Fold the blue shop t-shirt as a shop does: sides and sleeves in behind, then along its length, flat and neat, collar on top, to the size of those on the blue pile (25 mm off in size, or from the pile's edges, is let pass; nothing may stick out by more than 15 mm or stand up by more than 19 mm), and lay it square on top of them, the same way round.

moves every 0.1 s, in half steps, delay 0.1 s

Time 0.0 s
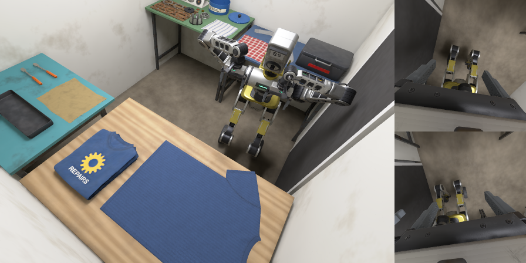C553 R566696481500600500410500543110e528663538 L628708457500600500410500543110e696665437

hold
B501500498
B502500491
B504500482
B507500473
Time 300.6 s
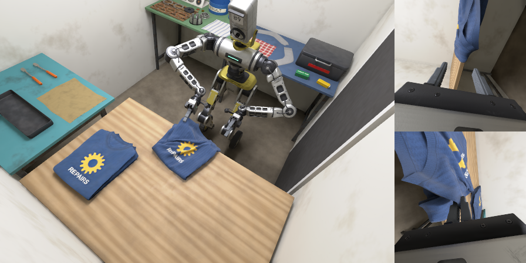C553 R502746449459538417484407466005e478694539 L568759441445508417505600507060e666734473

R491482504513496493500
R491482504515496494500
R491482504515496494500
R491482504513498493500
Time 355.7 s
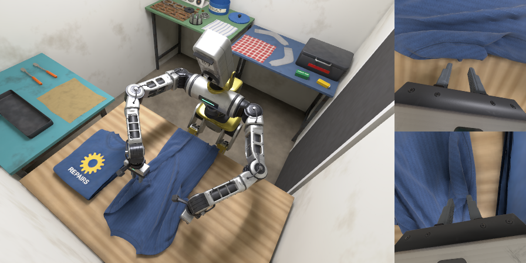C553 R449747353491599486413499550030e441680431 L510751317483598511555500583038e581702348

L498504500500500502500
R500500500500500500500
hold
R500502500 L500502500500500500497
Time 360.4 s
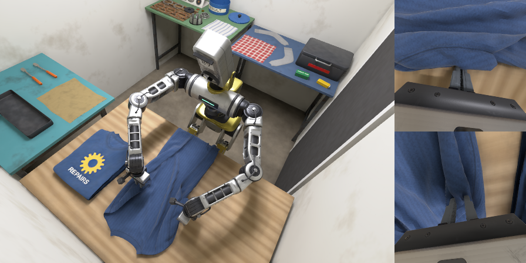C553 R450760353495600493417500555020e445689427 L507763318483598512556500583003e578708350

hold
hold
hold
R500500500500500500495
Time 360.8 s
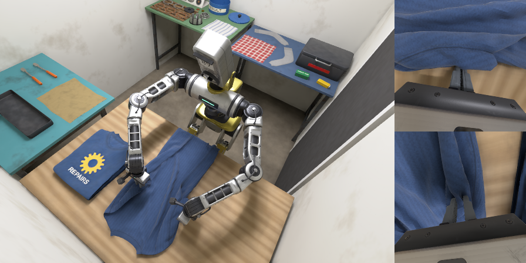C553 R449760353495600493417500555016e445689427 L507763318483598512556500583003e578708350

hold
hold
hold
R502500500500500500497
hold
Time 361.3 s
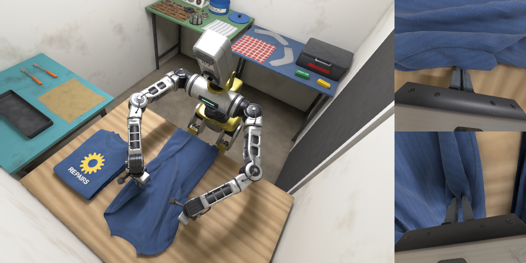C553 R449760353495600493417500555007e445689427 L507763318483598512556500583003e578708350

hold
hold
R500500500500500500497
hold
hold
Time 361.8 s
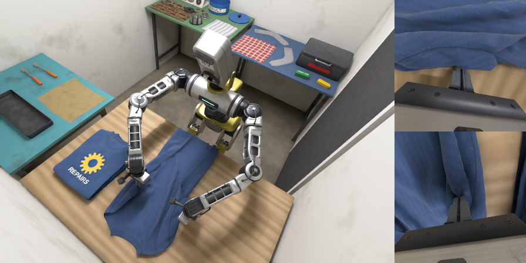C553 R450760353495600493417500555004e445689427 L507763318483598512556500583003e578708350

R501498498
hold
R500500500
hold
hold
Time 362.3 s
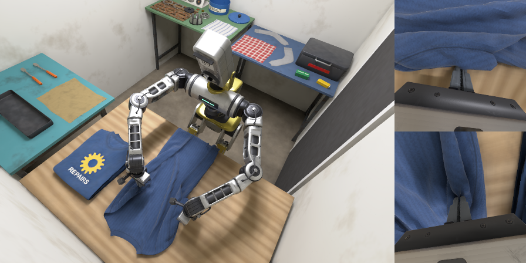C553 R450760353495600493417500555004e445689426 L507763318483598512556500583003e578708350

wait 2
R500492498
R498484499
R498480499
R496480499
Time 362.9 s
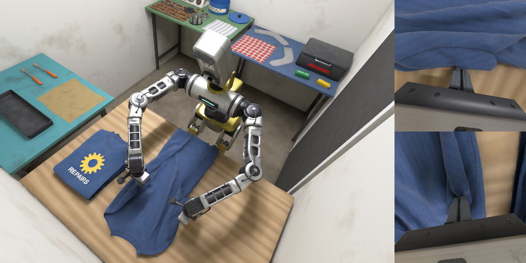C553 R450759353495600493417500556004e445688427 L507763318483598512556500583003e578708350

R496480499
R496482499
R493480498
R491478498
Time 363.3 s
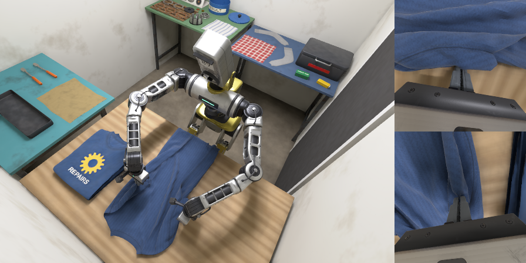C553 R449754352495600493417500556004e445686427 L507763318483598512556500583003e578708350

R491476498
R489476497
R489478497
R491480498
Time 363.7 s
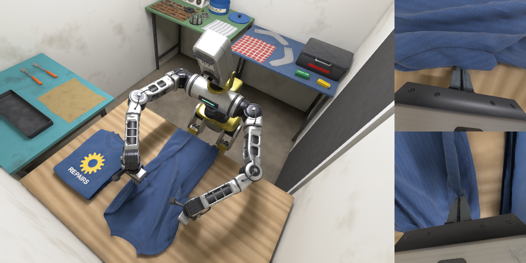C553 R446749352495600493417500555004e445684427 L507763318483598512556500583003e578708350

R494488500
hold
R500500500
hold
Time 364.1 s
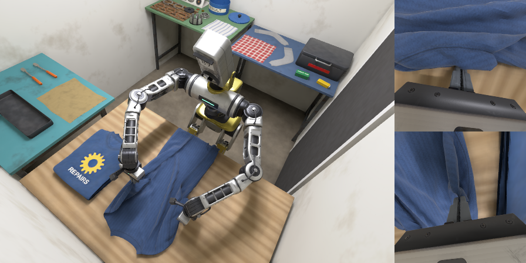C553 R445747351495600493417500556004e445683427 L507763318483598512556500583003e578708350

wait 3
R487488499498500500500 L508496492498504499500
R477476498495500503500 L517490485496508499500
R473470499493500506500 L520488483494510500500
R475472498493500506500e493478512 L518488483494510500500
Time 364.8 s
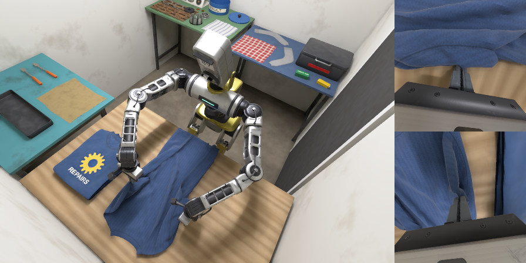C553 R443744351494599491417500555004e445682428 L509762317484598511558501581003e579707349

R473472499493500504500 L518488483493510498500
R473470499493500504500 L520488483493512498500
R473472499493500506500 L520488483493512498500
R475474498493500506500 L518488483493512498500
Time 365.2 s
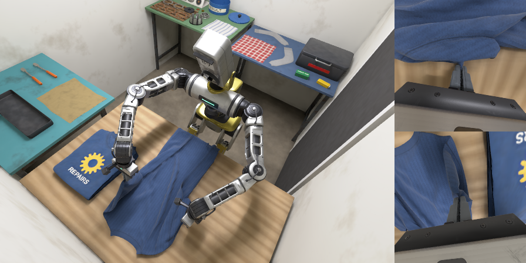C553 R437738351491599486417500555004e443678430 L513760313486599507565504576003e582705349

R471480501495500505500 L518490481493516498500
R468488504496500507500 L519492477493524498500
R468492506496500507500 L518492475493526498500
R470494505496500507500 L519492477491526496500
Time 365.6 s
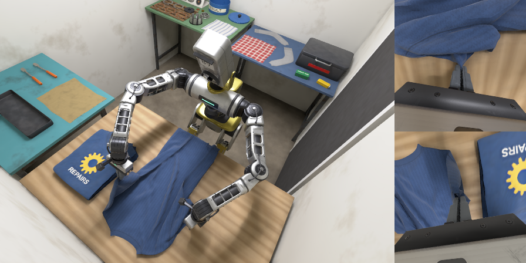C553 R431733351486597481417499555004e441677433 L518757309488599504574506567003e583704348

R468492506496500507500 L519492477491526496500
R468492506496500507500 L519492477493526496500
R468492506496500509500 L519492477493526496500
R470494505496500509500 L517492477491528496500
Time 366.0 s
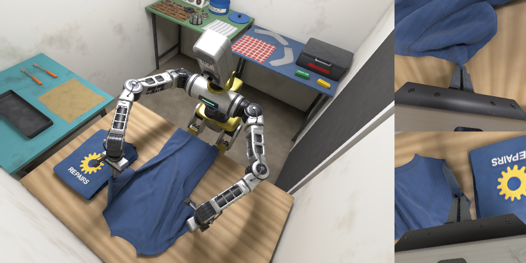C553 R424732352481596478417496556004e438676436 L522756304492600500586507551003e584702348

R470492505496500507500 L517492477491528496500e506488499
R468492506496500507500 L519494477493526496500e506486499
R468492506496500507500e494492510 L519494477493526496500
R470494505498500507500 L519492477493526498500
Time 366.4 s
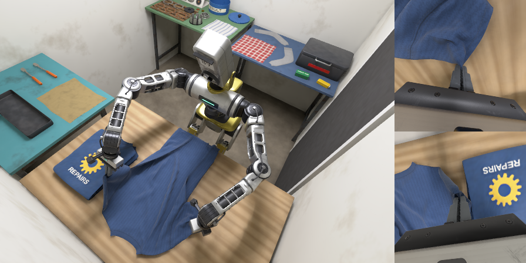C553 R417730353476594475417493556004e436676438 L526754299494600495595507531003e584700348

R471498507498500507500 L517494477493524498500
R471506509 L516500480493524496500
R474510511499498504500 L516500482493524496500
R475510508 L518500481493522496500
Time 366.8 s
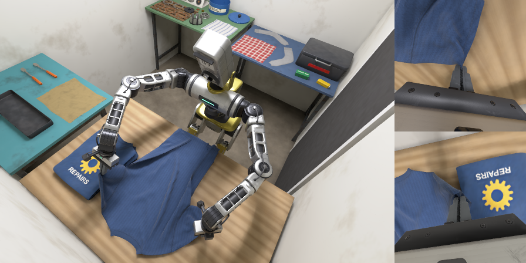C553 R410730354471592473417491556004e435675441 L530753294496599491599505510003e586698348

R473510509499500504500 L518500481493522496500
R473510509499500504500 L516500482495522497500
R474510511499500504500 L516500482495524497500
R474510511 L516500482493524496500
